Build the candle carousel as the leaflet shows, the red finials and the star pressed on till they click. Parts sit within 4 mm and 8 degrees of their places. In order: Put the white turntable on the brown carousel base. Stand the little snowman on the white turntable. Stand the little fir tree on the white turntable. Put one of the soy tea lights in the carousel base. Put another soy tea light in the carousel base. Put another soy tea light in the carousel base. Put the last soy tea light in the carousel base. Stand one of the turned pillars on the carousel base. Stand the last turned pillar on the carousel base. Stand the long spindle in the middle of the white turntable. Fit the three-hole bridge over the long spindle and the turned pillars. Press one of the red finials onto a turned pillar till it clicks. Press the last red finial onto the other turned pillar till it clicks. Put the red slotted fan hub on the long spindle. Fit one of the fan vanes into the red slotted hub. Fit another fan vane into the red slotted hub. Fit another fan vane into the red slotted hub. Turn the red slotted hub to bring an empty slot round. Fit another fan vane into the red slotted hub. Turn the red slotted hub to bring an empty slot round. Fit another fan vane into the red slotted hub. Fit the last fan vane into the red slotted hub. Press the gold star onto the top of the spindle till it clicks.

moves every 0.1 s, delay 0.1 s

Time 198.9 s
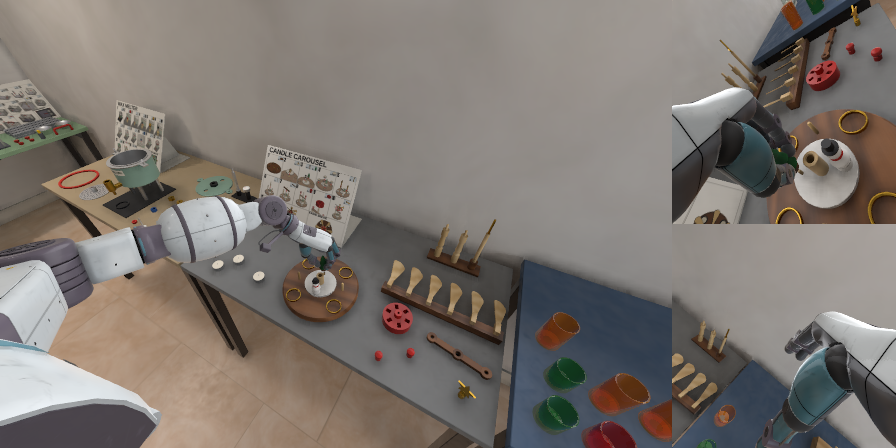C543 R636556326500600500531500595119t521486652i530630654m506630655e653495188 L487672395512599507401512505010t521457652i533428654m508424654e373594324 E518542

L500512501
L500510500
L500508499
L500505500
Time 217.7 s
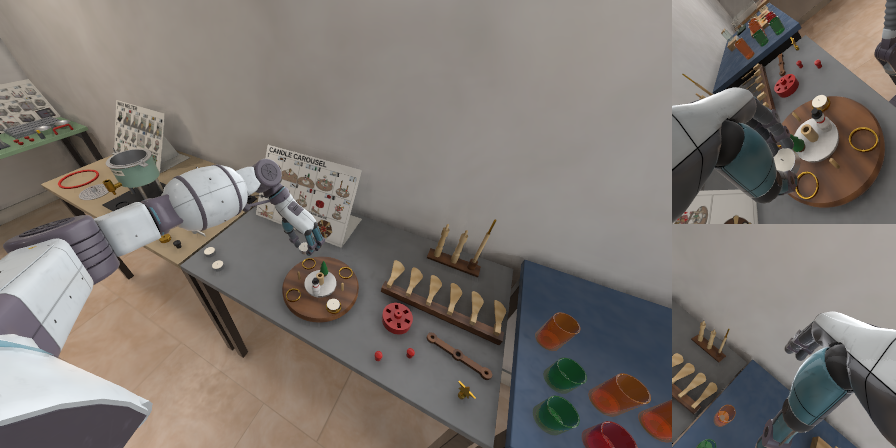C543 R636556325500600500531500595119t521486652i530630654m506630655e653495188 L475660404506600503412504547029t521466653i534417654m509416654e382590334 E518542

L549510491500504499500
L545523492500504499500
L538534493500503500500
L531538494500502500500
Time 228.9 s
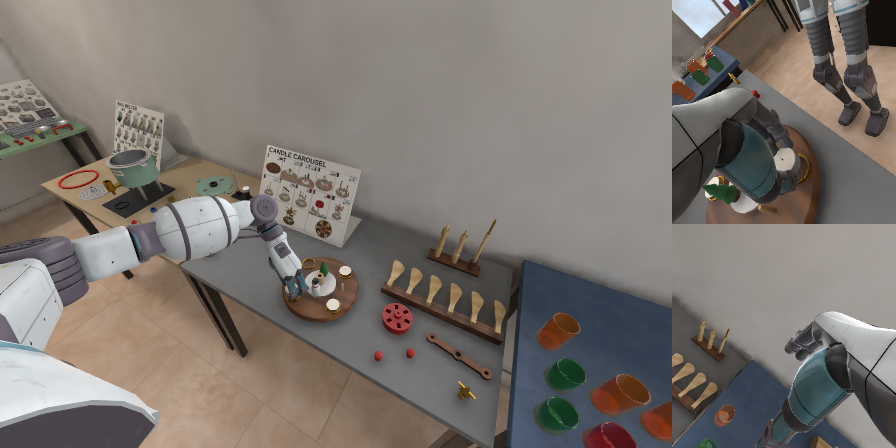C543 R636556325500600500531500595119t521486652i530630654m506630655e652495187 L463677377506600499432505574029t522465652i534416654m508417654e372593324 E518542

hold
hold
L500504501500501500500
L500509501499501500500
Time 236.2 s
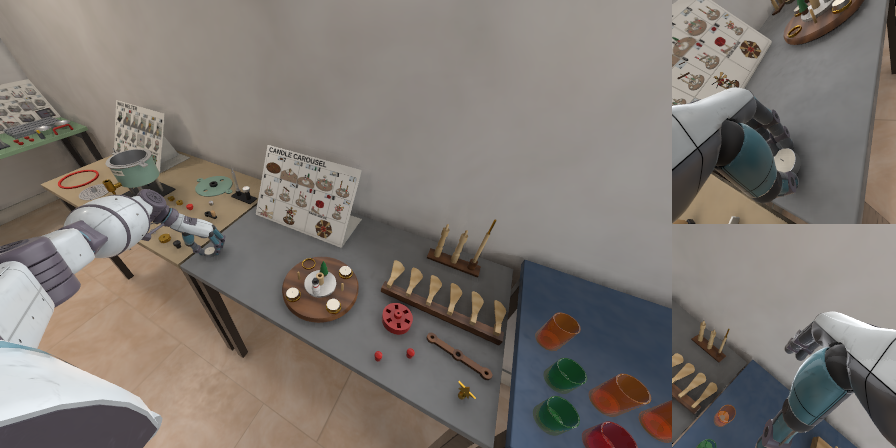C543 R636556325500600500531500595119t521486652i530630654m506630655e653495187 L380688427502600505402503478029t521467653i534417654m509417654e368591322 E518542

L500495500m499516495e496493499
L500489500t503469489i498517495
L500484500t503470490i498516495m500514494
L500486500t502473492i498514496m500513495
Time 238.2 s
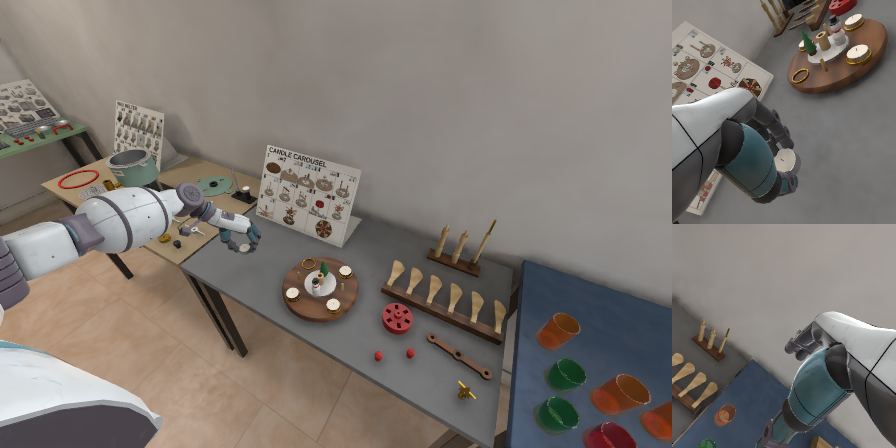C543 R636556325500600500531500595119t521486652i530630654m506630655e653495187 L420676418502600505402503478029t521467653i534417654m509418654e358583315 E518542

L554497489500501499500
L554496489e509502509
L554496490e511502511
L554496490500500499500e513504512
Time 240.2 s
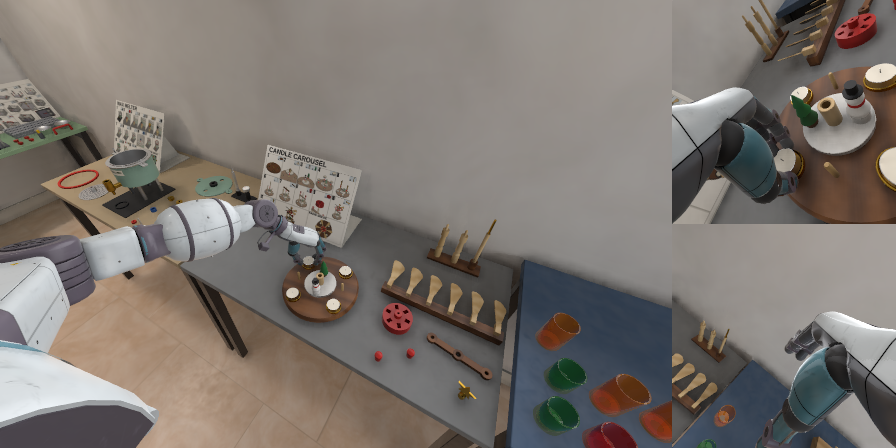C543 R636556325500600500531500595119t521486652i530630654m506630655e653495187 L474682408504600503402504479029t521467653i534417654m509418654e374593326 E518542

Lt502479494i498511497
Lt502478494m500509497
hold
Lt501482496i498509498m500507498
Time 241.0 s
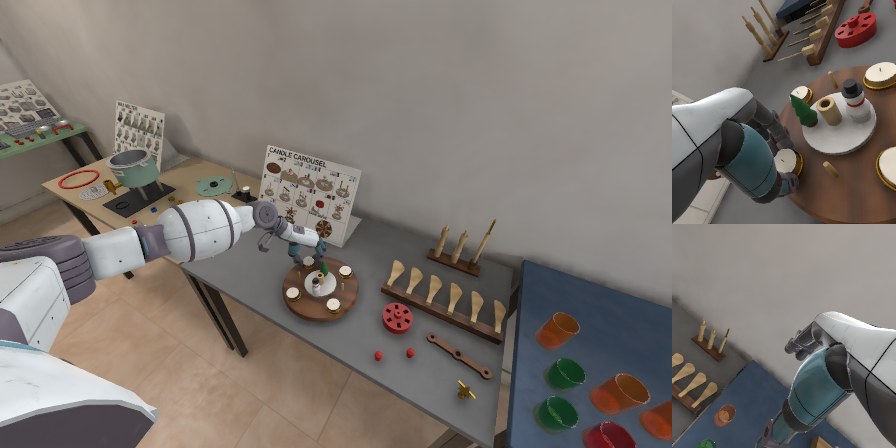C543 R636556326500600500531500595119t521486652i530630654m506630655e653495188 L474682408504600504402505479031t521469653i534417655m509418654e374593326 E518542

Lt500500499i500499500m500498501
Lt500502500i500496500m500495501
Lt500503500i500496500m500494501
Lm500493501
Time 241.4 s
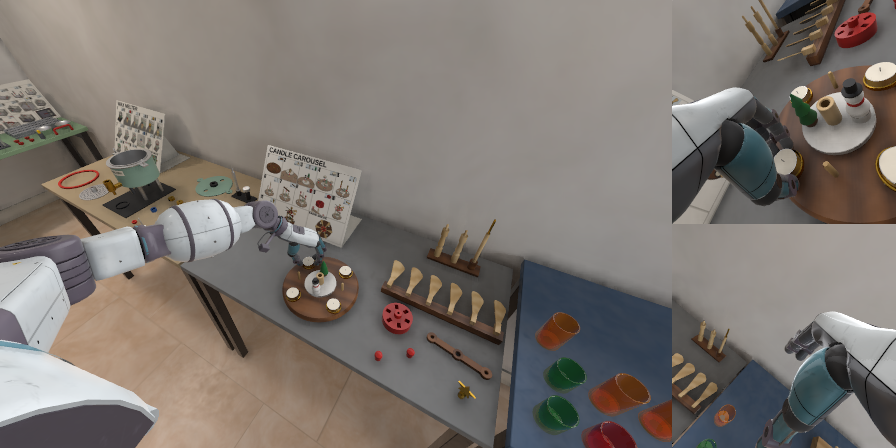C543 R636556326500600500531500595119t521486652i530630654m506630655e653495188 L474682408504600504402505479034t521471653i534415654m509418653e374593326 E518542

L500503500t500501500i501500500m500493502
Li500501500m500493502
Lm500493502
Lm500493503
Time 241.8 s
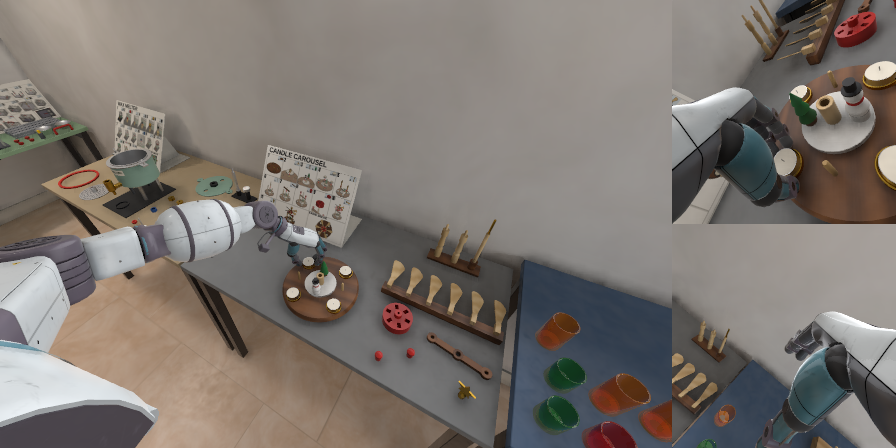C543 R636556325500600500531500595119t521486652i530630654m506630655e653495188 L474682408504600504402505479039t521473653i535413654m509415652e374593326 E518542

Lm500500501
Li500499500m500503500
L500500500t501501500i500497500m500501499
L500494500
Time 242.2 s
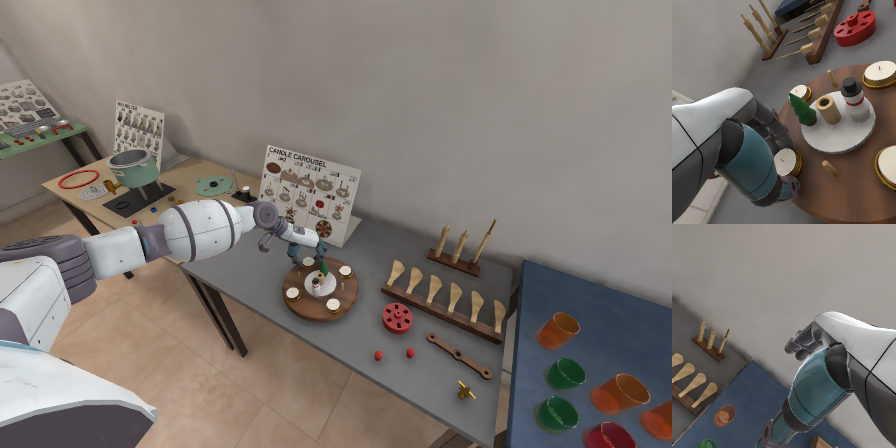C543 R636556325500600500531500595119t521486652i530630654m506630655e653495188 L474683408503600503402504479041t521473653i534413654m509411655e374593326 E518542

L503485500t501498500i500501500m500502500
L513474502500499499500t500499500i499500500m501500500
L525469503t501491499i499504500m500504499
L537471504500498500500t500499500i500501500m500501500
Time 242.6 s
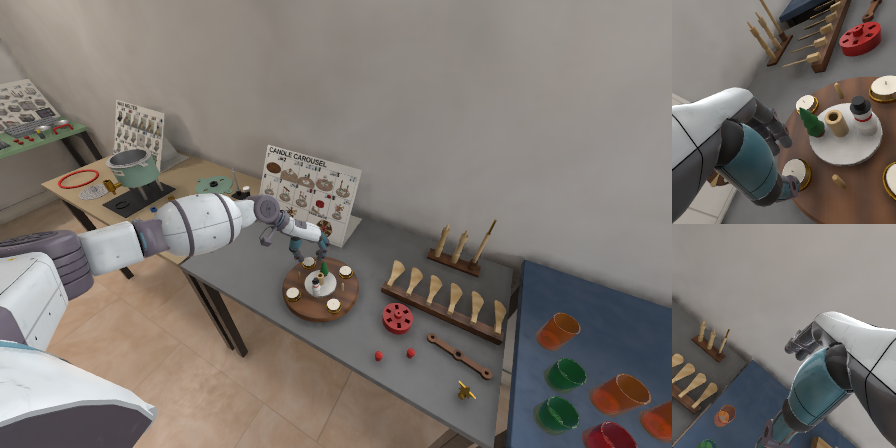C543 R636556325500600500531500595119t521486652i530630654m506630655e653495188 L477675409504600504403505478040t522473653i534412654m509412654e374591327 E518542

L546476505500497500500e520496518
L551481505500497499500t500489498i500505499m500505499e525498520
L552483506501497499500t499500500i500501500m500501500
L552485506501496499500t500496500i500502500m500502500
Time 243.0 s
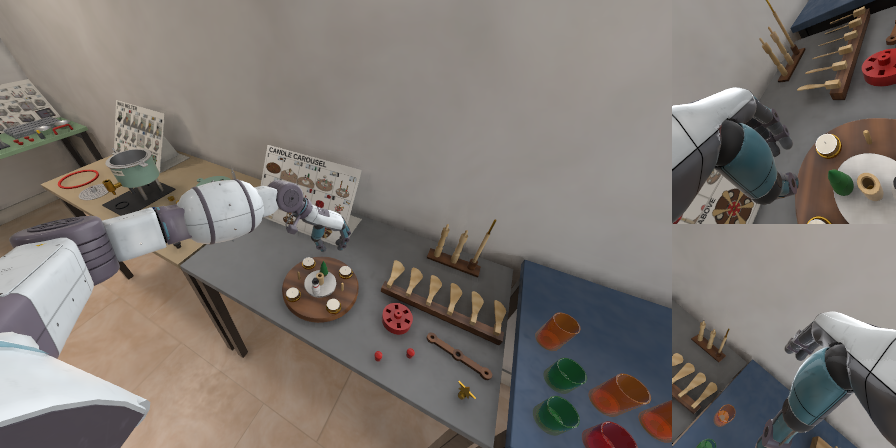C543 R636556325500600500531500595119t521487652i530630654m506630655e652495187 L496665410505600504403505474029t522465652i534416654m509416654e381589334 E518542

L552486505501496499500t500505501i500499501m500499501
L552487505501497500500
L553487505501497500500
L553487506501497499500t500501500e538500517
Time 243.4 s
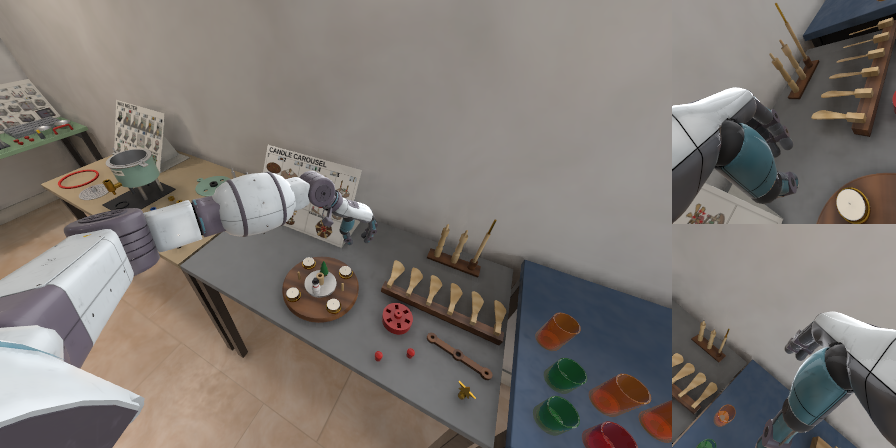C543 R636556325500600500531500595119t521486652i530630654m506630655e653495188 L516660413505600505405506470032t522468653i534415655m509415654e396591341 E518542

L552487506502496499500e538499516
L552486506502496499500e540499514
L552486505501497499500e542499512
L552487505501497499500e544498511
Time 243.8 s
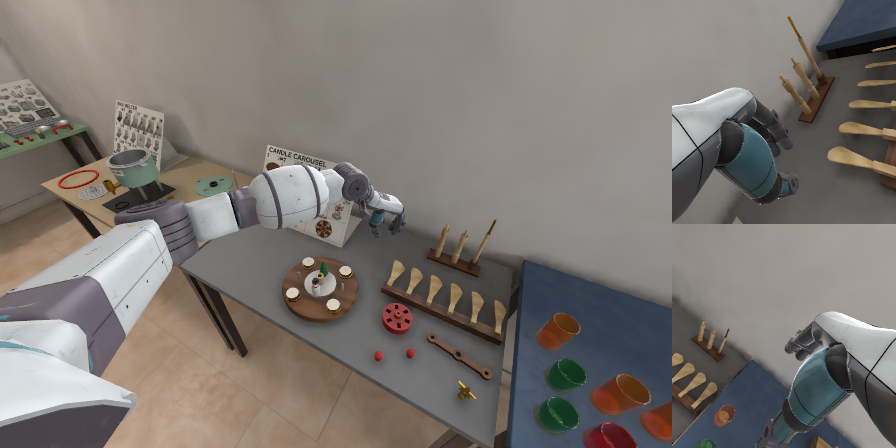C543 R636556325500600500531500595119t521486652i530630654m506630655e652495187 L541653415505600506407507465033t522469653i534415655m509415654e413591348 E518542

L552488505502497499500
L552488505502497500500
L552487506501496500500
L553487506501496499500
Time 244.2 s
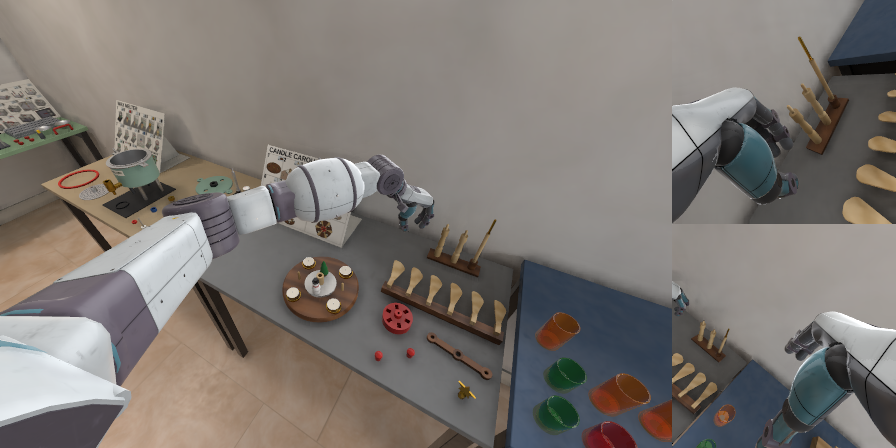C543 R636556326500600500531500595119t521486652i530630654m506630655e652495188 L560649417506600507408508461033t522469653i534415655m509415654e433590352 E518542

L553490505502497499500
L550494505502497499500e548493502
L544498505502497499500
L529505503
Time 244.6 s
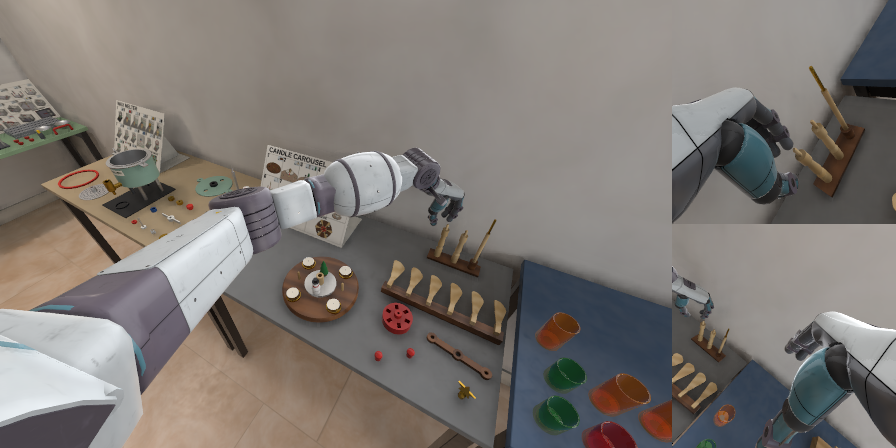C543 R636556325500600500531500595119t521486652i530630654m506630655e652495188 L585644420506599508411509456033t522469653i534415655m509415654e454588354 E518542

L515508501501499500500
L504506501
hold
hold
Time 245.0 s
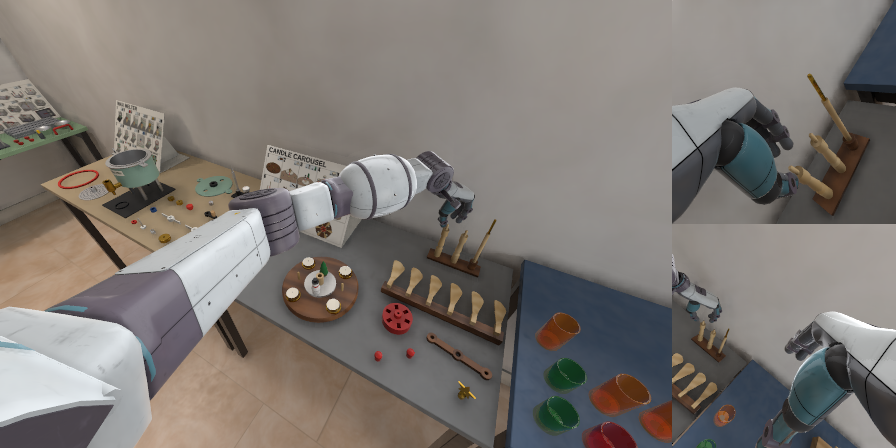C543 R636556325500600500531500595119t521487652i530630654m506630655e652495187 L591646420506599509411509455033t522469653i534415655m509415654e463587352 E518542

hold
L500508501500500499500
L500515502
L500525501
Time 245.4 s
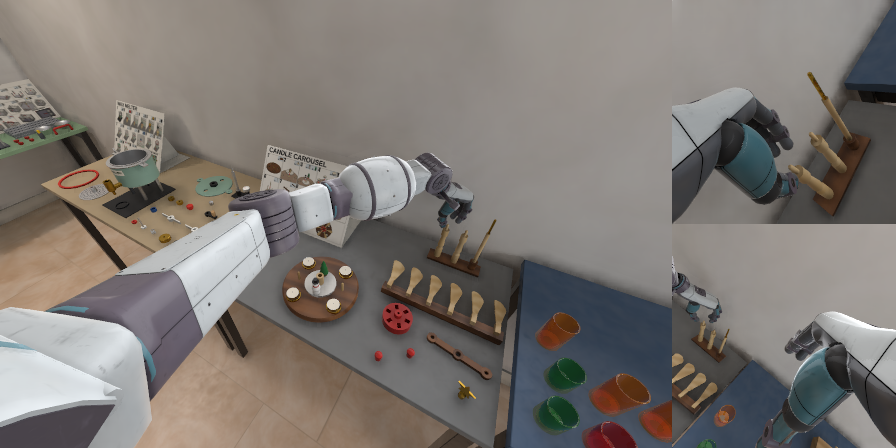C543 R636556325500600500531500595119t521486652i530630654m506630655e652495188 L591648421507599509411510455033t522469653i534415655m509415655e463588352 E518542

L500528501
L499526500
L500517500
L501507499
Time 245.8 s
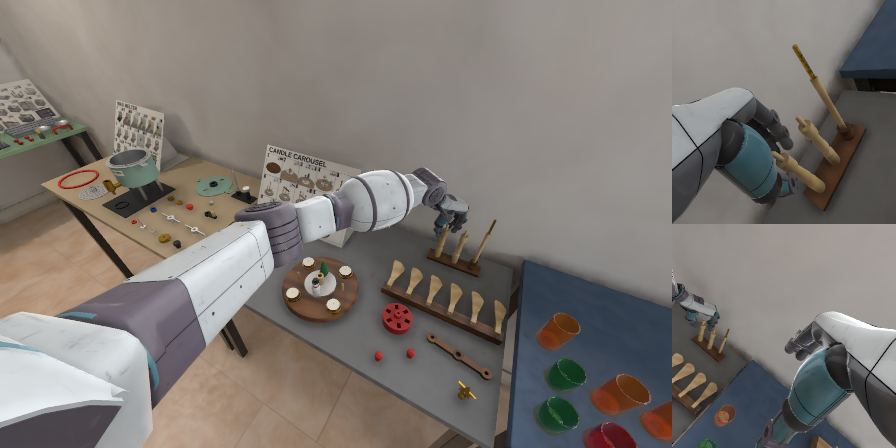C543 R636556325500600500531500595119t521486652i530630654m506630655e652495187 L591659421507599509411510455033t522469653i534415655m509415654e465593350 E518542

hold
hold
Lt500499500i500503500m500502500
Lt500495500i500506500m500505500
Lt500492500i500509500m500508500
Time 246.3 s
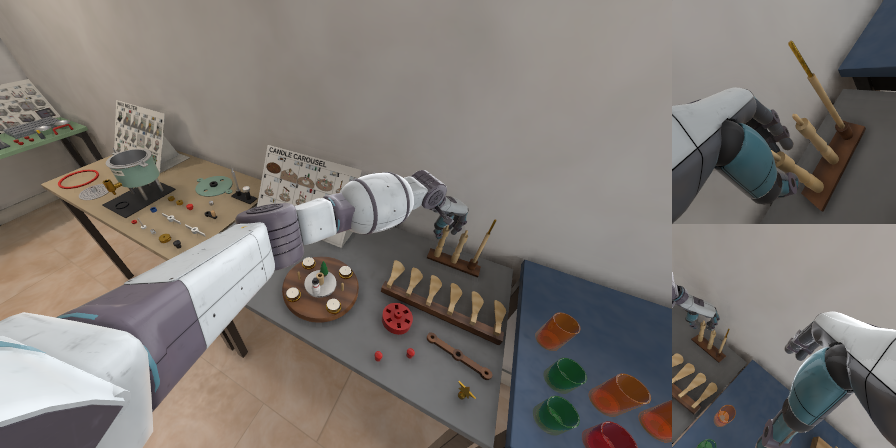C543 R636556325500600500531500595119t521486652i530630654m506630655e653495188 L591660421507599509411511455033t522469653i534416655m509415655e466594349 E518542

Lt500490500i500507500m500510500
Lt500491500i500506500m500505500
Lt500497500i500505500m500505500
Lt500496498i499504498m500503498
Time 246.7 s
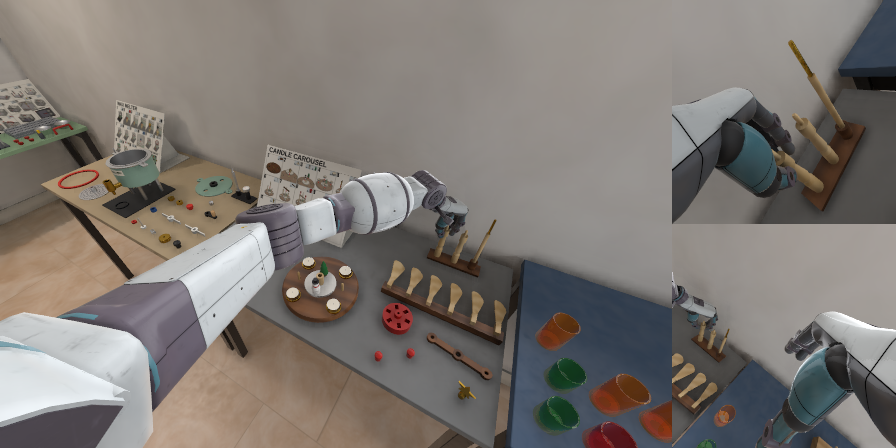C543 R636556325500600500531500595119t521486652i530630654m506630655e653495187 L591660421507599509411510455015t522460653i534425655m509424655e466594349 E518542

Lt501484494i498509496m499509495
Lt502478492i498509496m499510495
hold
L500499500t502479493i499510497m500510496
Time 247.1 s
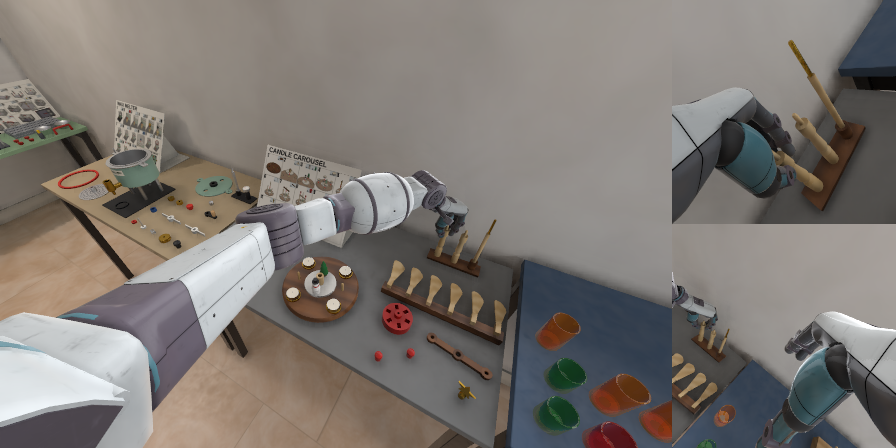C543 R636556325500600500531500595119t521486652i530630654m506630655e653495187 L591660421507599509411510455012t522459653i533427654m509426654e466594349 E518542

L500495500
L500489501
L500480501e495489505
L500475500e494487507
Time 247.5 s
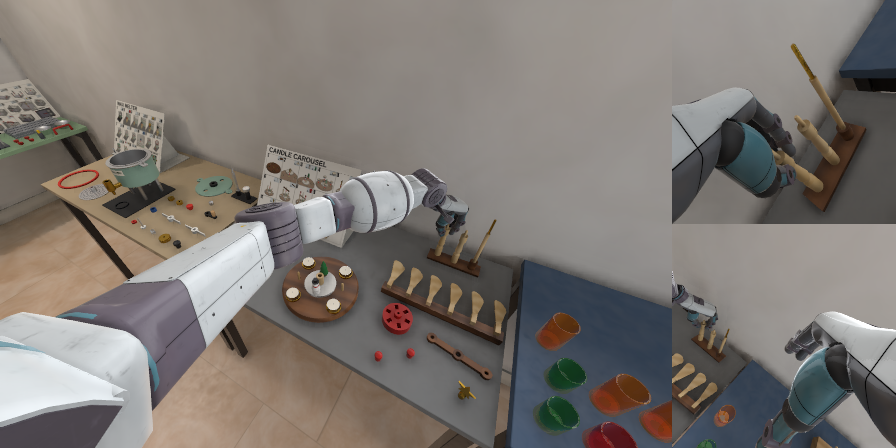C543 R636556325500600500531500595119t521486652i530630654m506630655e653495187 L591658421507599509411510455011t522458652i534428654m509426654e465593350 E518542

L500477500e495489505
L499486499
L500493500
hold
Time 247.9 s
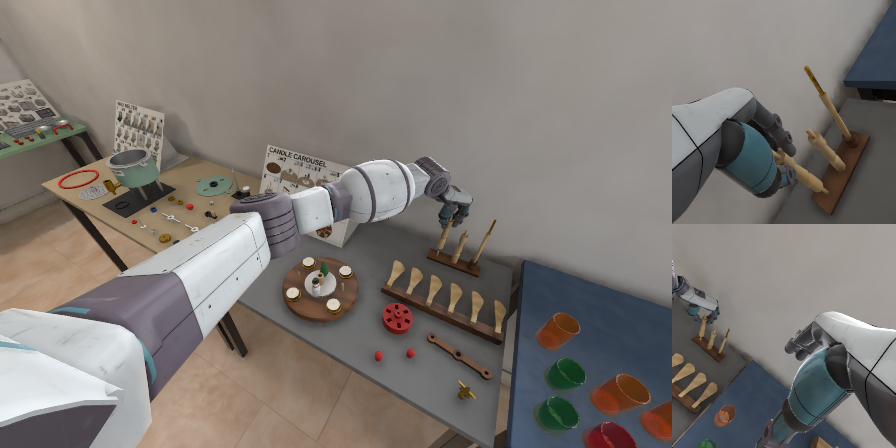C543 R636556325500600500531500595119t521486652i530630654m506630655e653495188 L591649421507599509411511455011t522458652i534428654m509426654e463589352 E518542

hold
hold
L494495499
L485492496
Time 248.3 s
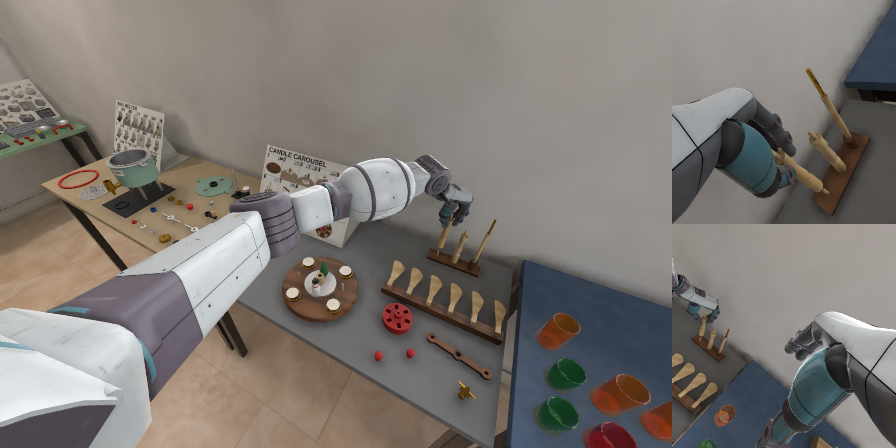C543 R636556325500600500531500595119t521486652i530630654m506630655e652495187 L591649421507599509411510455011t522458652i534428654m509426654e463589352 E518542

L470489493500501500500
L458490490500503500500
L450490490500504500500t502478492m499512495e444499502
L448492488499503500500t503474490i497511496m499513494e443497500
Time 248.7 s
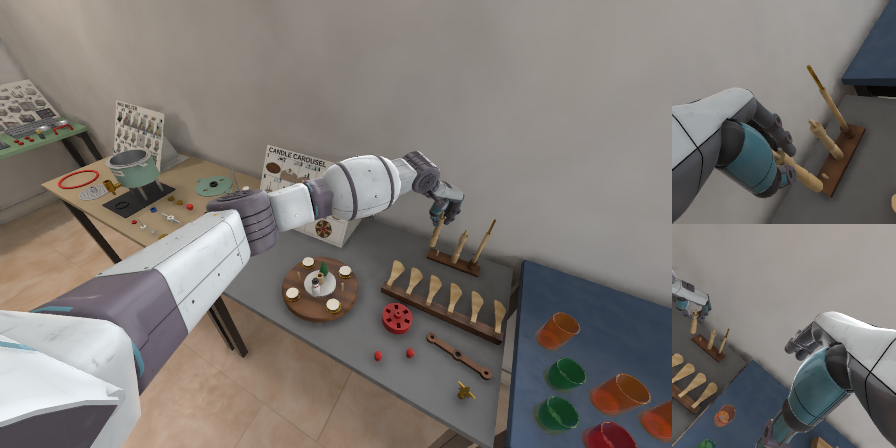C543 R636556325500600500531500595119t521486652i530630654m506630655e652495187 L580645418507599510411511457011t522458652i534428654m509426654e449589353 E518542

L447492488499503500500t503471489i497513495m499515493
L447493488499504500500t503470488i497514495
L447493488499504500500
L447494487498503501500
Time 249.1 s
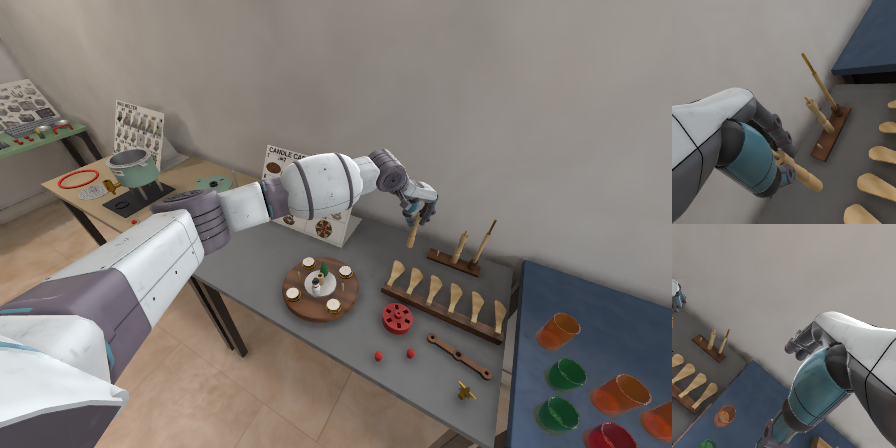C543 R636556325500600500531500595119t521486652i530630654m506630655e653495187 L558641413508599510409512461010t522458652i534428654m509426654e426588352 E518542

L447494487498503501500e450491489
L447493488499504500500e451489487
L447493488499504500500e452489484
L447493488499503500500e453489482
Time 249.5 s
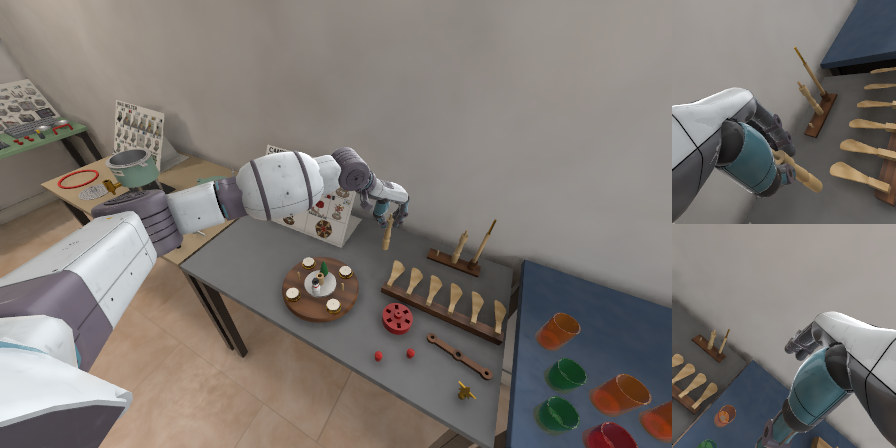C543 R636556325500600500531500595119t521486652i530630654m506630655e653495187 L538638409508599510407511465010t522458652i534428654m509426654e404585347 E518542

L447494488498503501500
L447495488498503501500
L447493488499504500500
L447494488499504500500
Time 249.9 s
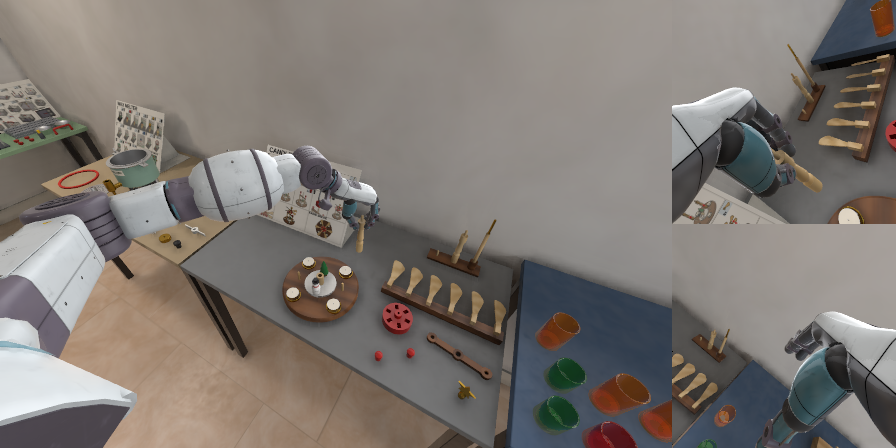C543 R636556325500600500531500595119t521486652i530630654m506630655e653495188 L516636404508599509406511469010t522458652i534428654m509426654e384581339 E518542

L447496488499503500500
L447498488499503500500
L447504488499504501500e464483473
L448509488499504501500
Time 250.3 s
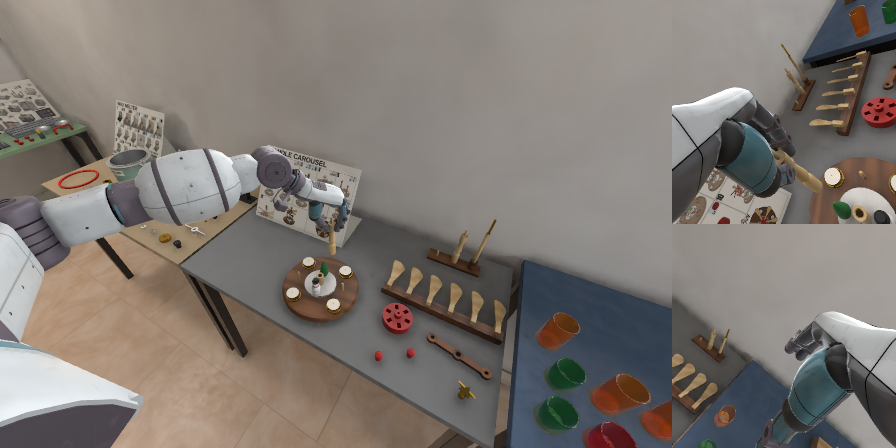C543 R636556325500600500531500595119t521486652i530630654m506630655e653495187 L491633398509599508404511474010t522458652i534428654m509426654e367575328 E518542

L451516489498503500500
L457521490498502500500
L470521494499502500500
L484516497t503476491i498511496m499513494
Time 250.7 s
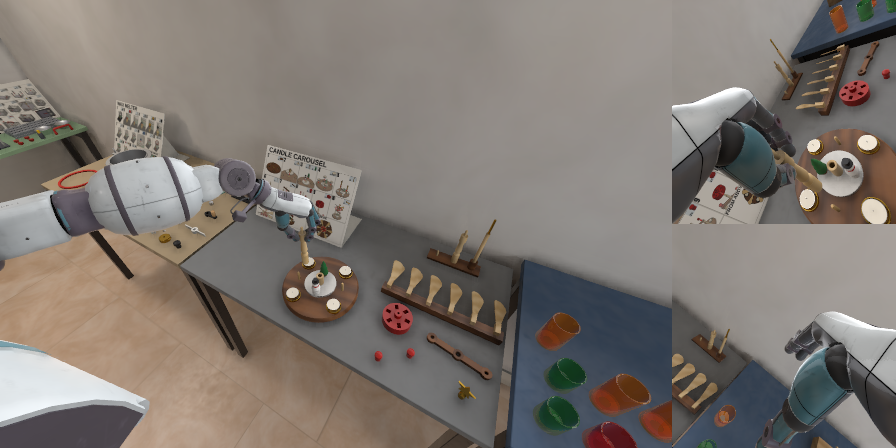C543 R636556325500600500531500595119t521486652i530630654m506630655e653495187 L473638394509599507403511478010t522458652i534428654m509426654e354570317 E518542

L494509499t502480493i498509496m499511495
hold
L500501500500500501500i498509497
L500500500
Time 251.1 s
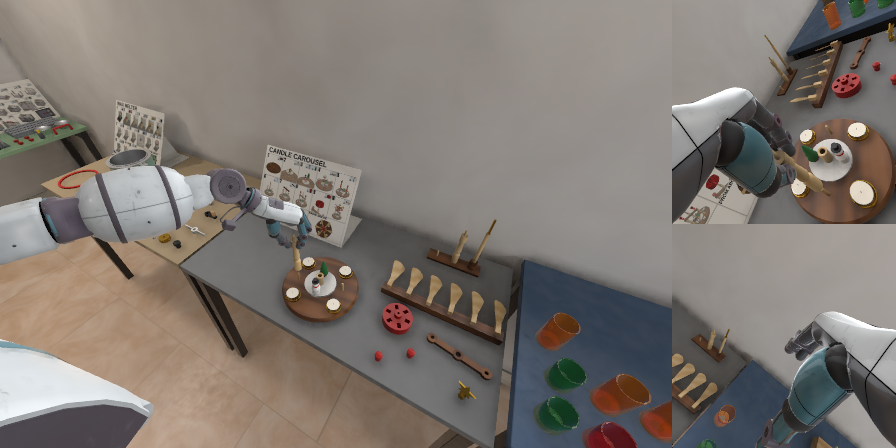C543 R636556325500600500531500595119t521486652i530630654m506630655e653495187 L466643392509599507403511479011t522458652i534428654m509426654e352570314 E518542

hold
L500500500
L500506500
L500511499
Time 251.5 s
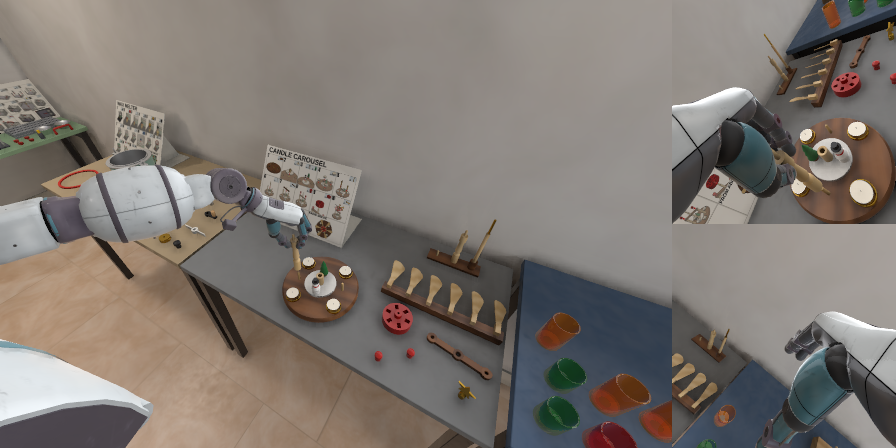C543 R636556325500600500531500595119t521486652i530630654m506630655e653495187 L467643392509599507403510479011t522458652i534428654m509426654e352570314 E518542

L499513499
L500511500
L500512500
L500513499
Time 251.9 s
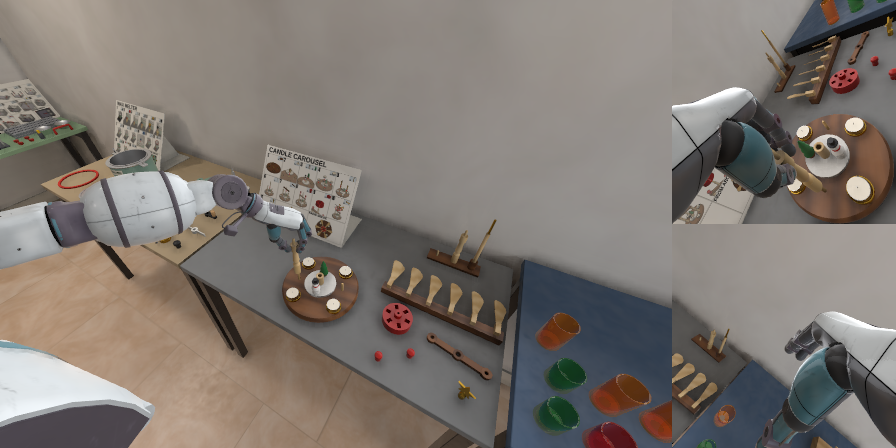C543 R636556325500600500531500595119t521486652i530630654m506630655e653495187 L466648392509599507403510479011t522458652i534428654m509426654e353572314 E518542

L500516500
L500518500
L500516500
L500510500
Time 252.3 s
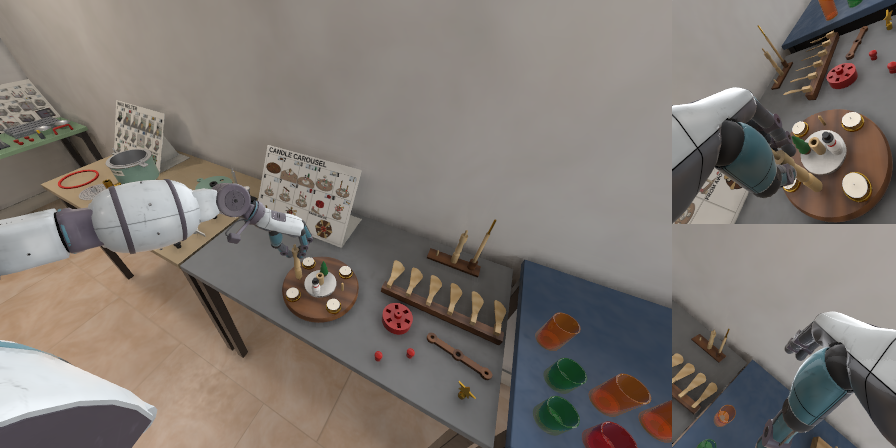C543 R636556325500600500531500595119t521486652i530630654m506630655e653495187 L466655392509599506403510479011t522458652i534428654m509426654e354575315 E518542

L500505500
Le500497501
Lt502478492i498510496m499512495
Lt503475490i497512495m499513494
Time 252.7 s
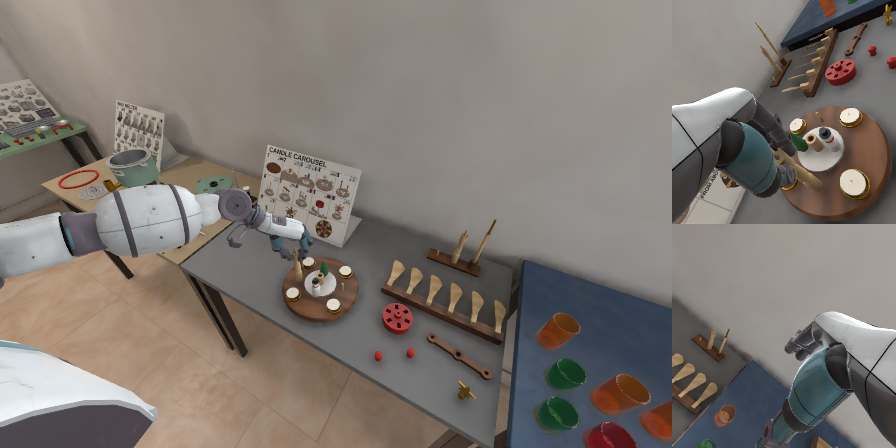C543 R636556325500600500531500595119t521486652i530630654m506630655e653495188 L466657392509599507403510479011t522458652i534428654m509426654e354575315 E518542

Lt502483494i498508497m499509496
Lt501494499i499503500m500503499
Lt500501500i501500500m501500500
Li500499500m501499500
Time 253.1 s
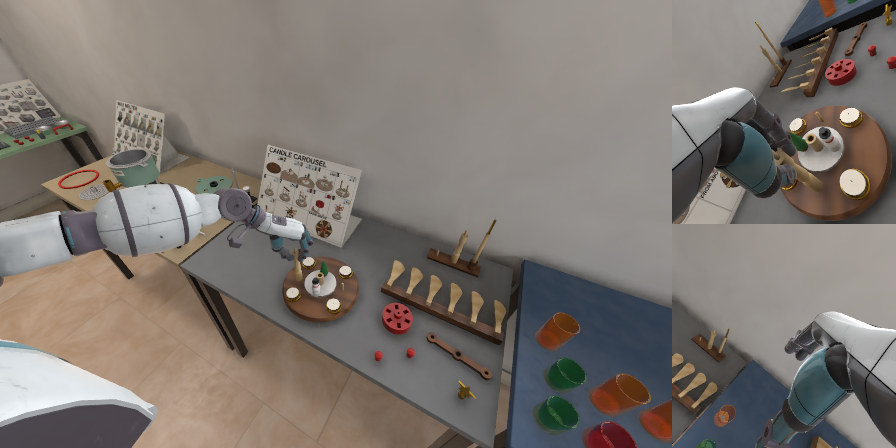C543 R636556325500600500531500595119t521486652i530630654m506630655e653495188 L466657392509599507403510479012t522459653i534427655m509425654e354575315 E518542

Lt500501500m500499500
Li500499500m500499500
Lt500502500i500497500m500497500
Lt500503500i500495500m500496500
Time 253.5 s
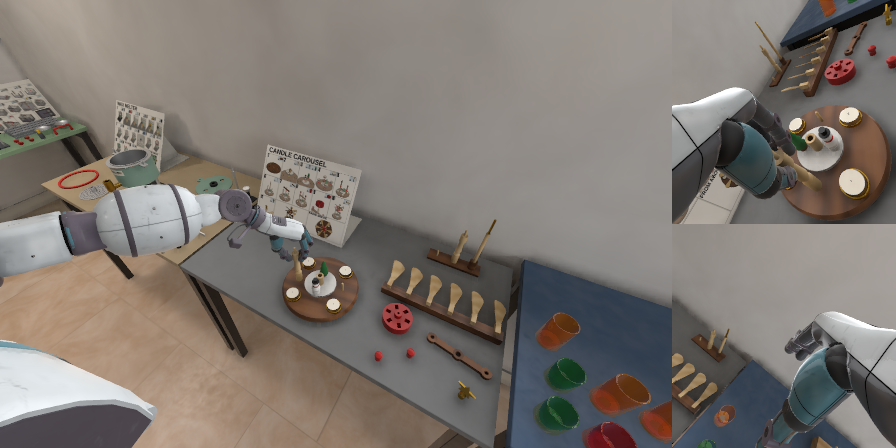C543 R636556325500600500531500595119t521486652i530630654m506630655e653495188 L466658392509599507403510479016t522461653i534426654m509423654e354575315 E518542

Li500496500
Li500497500m500499500
hold
hold
L500492500t500503500i500498500m500498500
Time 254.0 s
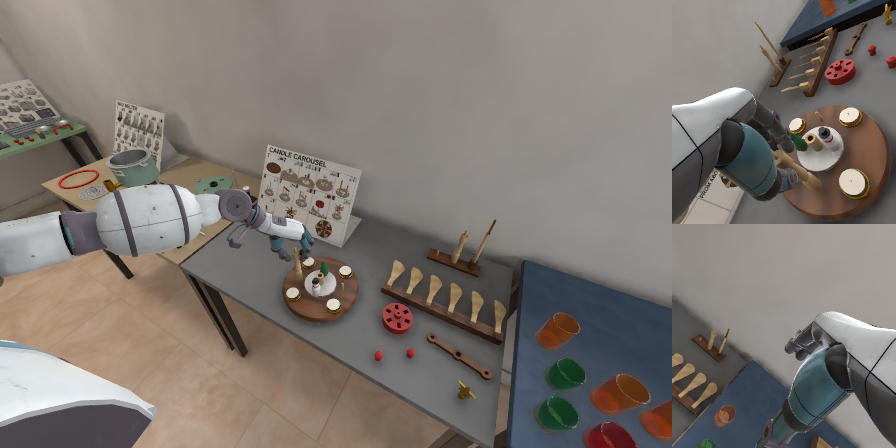C543 R636556325500600500531500595119t521486652i530630654m506630655e653495188 L466658392509599507403510479023t522463653i534421654m509420654e354575315 E518542

L501483500
L505474501t500505500i500495500m500496500
L512470502500499500500
L526471505500498500500
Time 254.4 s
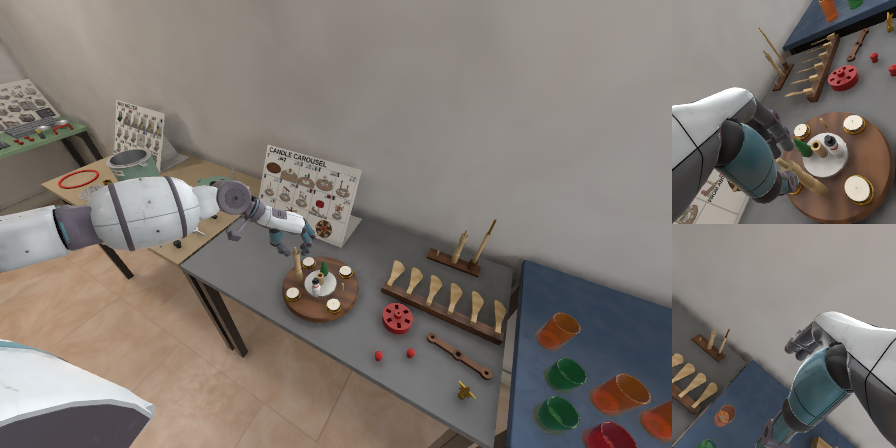C543 R636556325500600500531500595119t521486652i530630654m506630655e653495188 L468650392509599507403510479030t521467653i534417654m509417654e354573315 E518542

L540477506500498500500m500499500
L550485508500498500500e527509527
L553491509500497500500e531510528
L554495509500497500500e534513528
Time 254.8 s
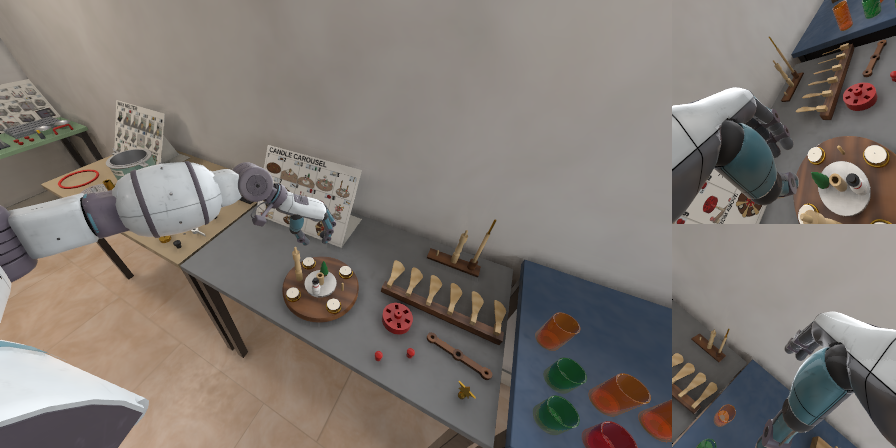C543 R636556325500600500531500595119t521486652i530630654m506630655e653495188 L482641395509599507403510476033t521469653i534415654m509415654e361575323 E518542

L553497508501497500500e536514526
L553500507501497500500e538514525
L553499509501497499500e539513524
L554500508501497499500e541513523
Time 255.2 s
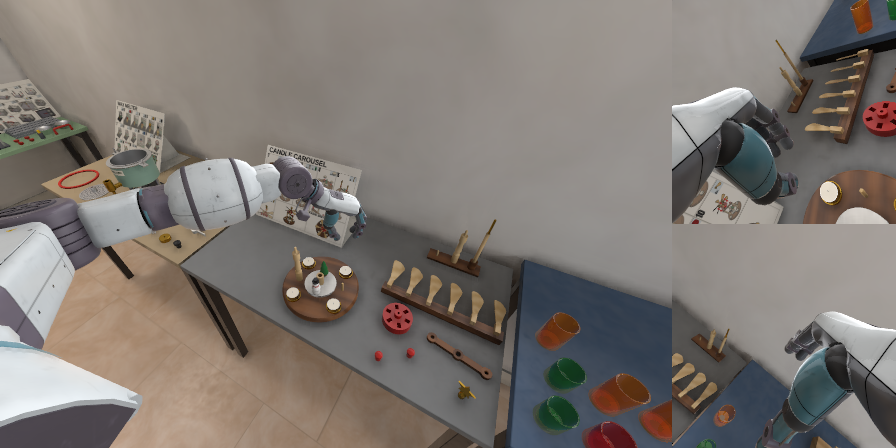C543 R636556326500600500531500595119t521486652i530630654m506630655e652495188 L505640398508599507404510472033t521469653i534415654m509415654e377580334 E518542

L553502508501497500500e543512522
L554500509501497500500
L554500508501497500500
L553502507501497500500
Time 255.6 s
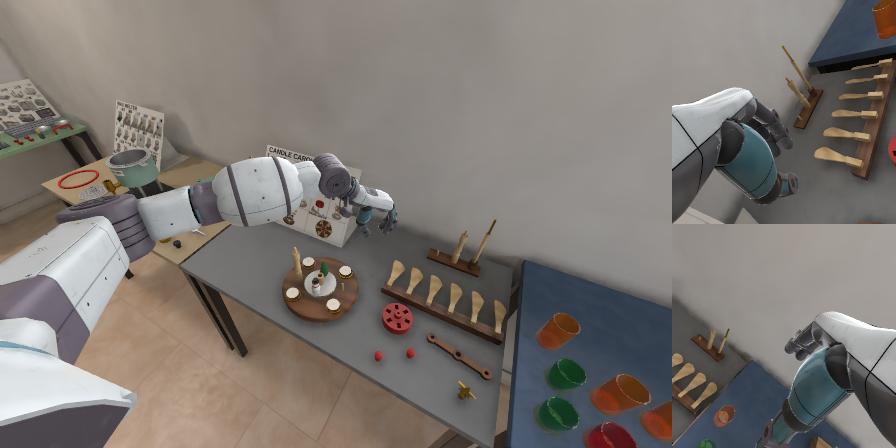C543 R636556325500600500531500595119t521486652i530630654m506630655e652495187 L530640402508599507406510468033t521469653i534415654m509415654e395585344 E518542

L553501508501497500500
L553501508501497499500e549505513
L554502508501497499500e550503511
L553502509501497500500e551503509
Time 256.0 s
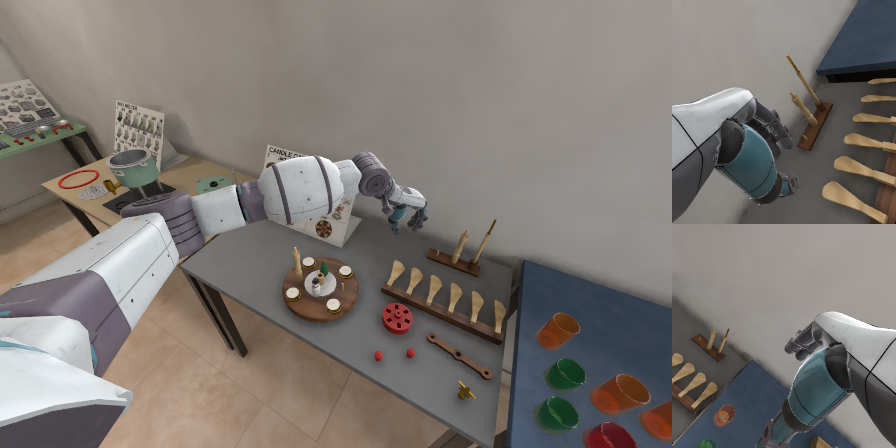C543 R636556325500600500531500595119t521486652i530630654m506630655e652495188 L553641405508599508407510464033t521469653i534415654m509415654e416588350 E518542

L553502508501497500500e552503508
L553503508501497500500
L553502508501497500500
L553502508501497500500
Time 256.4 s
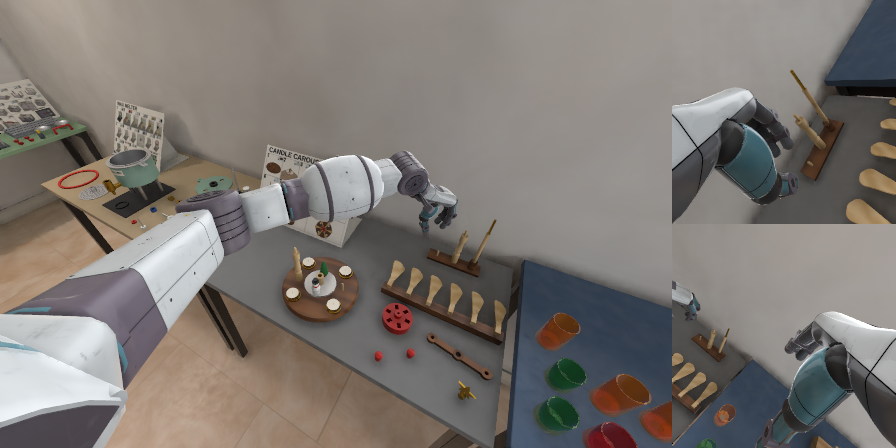C543 R636556325500600499531500595119t521487652i530630654m506630655e652495188 L573641408507599508409510460033t521469653i534415654m509415654e439589353 E518542

L553504508501497499500
L550507507501497499500
L545508507502497500500e549496494
L531510505502498500500e535496494
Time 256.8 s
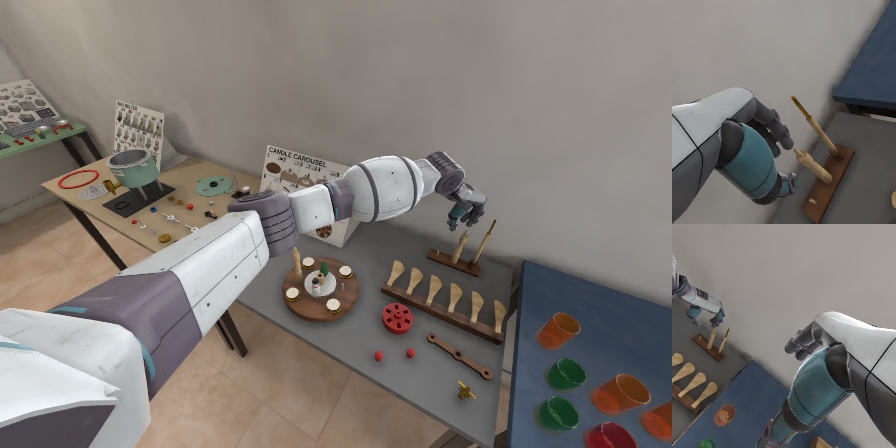C543 R636556325500600500531500595119t521486652i530630654m506630655e652495188 L595643411507599508411510456033t521469653i534415654m509415654e463589352 E518542

L517511503
hold
L500504500
hold
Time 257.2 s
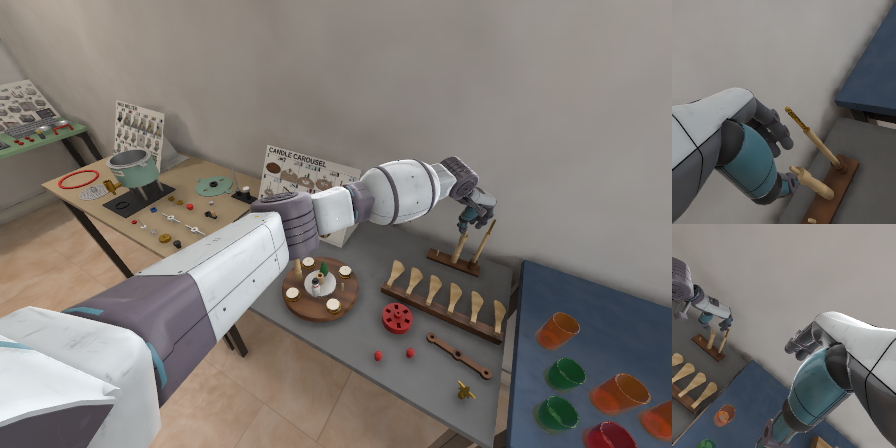C543 R636556325500600500531500595119t521486652i530630654m506630655e652495188 L604646413506599510411510455033t521469653i534415654m509415654e473588350 E518542

hold
hold
hold
L499507501
